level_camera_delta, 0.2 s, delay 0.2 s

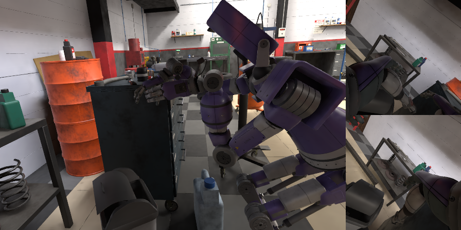R -141 232 976, -28 96 4, -91 -25 -33, 90, tips 15 -6 124, 21 99 125, 4 100 125, -13 100 122. L -60 147 794, -56 29 78, 81 -2 59, 96, tips 15 12 123, 21 -106 124, 4 -106 125, -13 -107 122. Camera 1102, -2 30 95, 100 6 0

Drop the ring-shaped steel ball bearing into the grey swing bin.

R519412547513489494499t500500500i500500500m500500500r500500500 L500500500
